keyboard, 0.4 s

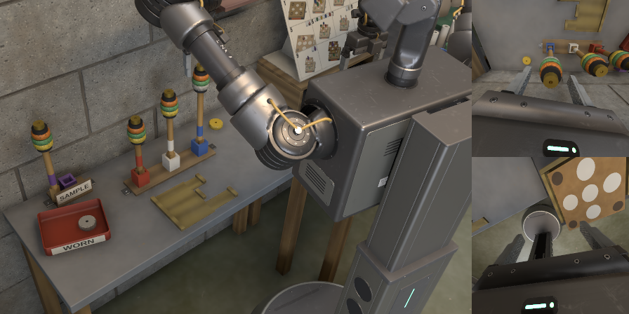R 399 805 1267, 0 100 0, 87 0 49, 110. L -47 810 1240, -1 100 0, -87 0 -49, 72. Base. Camera 1850, 4 68 74, 100 -6 0

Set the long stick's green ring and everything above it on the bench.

L> f24 w1 e11
